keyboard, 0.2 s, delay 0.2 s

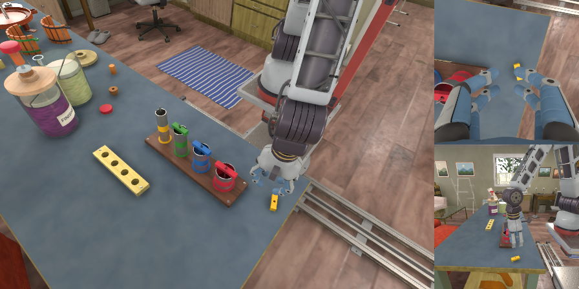R 178 534 325, 5 99 10, 87 0 -49, 25, tips 18 -21 146, 18 21 146, -18 21 147, -18 -21 146. Camera 623, 5 77 64, 100 -6 0

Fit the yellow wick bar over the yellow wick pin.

> d4 f7 s3 k1 q2 x1
